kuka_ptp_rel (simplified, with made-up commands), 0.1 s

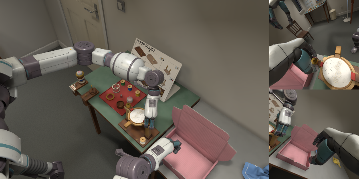R joints 69 78 -49 126 52 -48 34, 666 -324 323, 34 3 -94, 88 34 33, 56, tips 21 20 153, 30 96 155, 6 96 154. L joints 95 24 -81 79 109 -74 -63, 706 -59 183, -2 2 -100, 39 92 1, 35, tips 21 -30 153, 34 -85 154, 9 -85 154. Torso joints 507. Base. Camera 430 -628 1164, 22 62 -75, 93 -36 -3

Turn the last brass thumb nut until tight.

R: PTP_REL {A1 -0.03, A2 0.01, A3 -0.02, A4 -0.02, A5 0.00, A6 0.05, A7 -0.01}
R: GRIP(55.4)
L: PTP_REL {A1 0.37, A2 1.69, A3 -1.22, A4 3.47, A5 -4.60, A6 4.85, A7 10.53}
L: GRIP(33.4)
